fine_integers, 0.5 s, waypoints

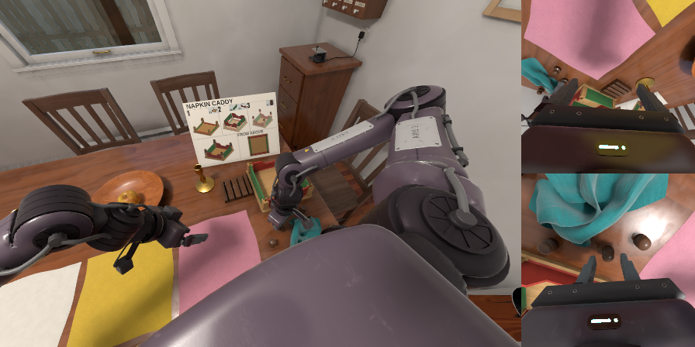R 289 -243 51, 0 0 -100, -26 96 0, 44. L 388 30 184, 17 -39 -91, 92 39 0, 110. Base. Head -33 52. Camera 118 -42 673, 51 -33 -79, -54 -84 0
28884,-24326,5150,-4166,31109,-7,4417,38839,2958,18411,15229,23003,-3356,11000,0,0,0,-5756,9082

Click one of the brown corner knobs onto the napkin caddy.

28931,-24223,1524,-4177,31142,-10,4417,38828,2957,18414,15231,23011,-3363,11000,-2,0,4,-5753,9081
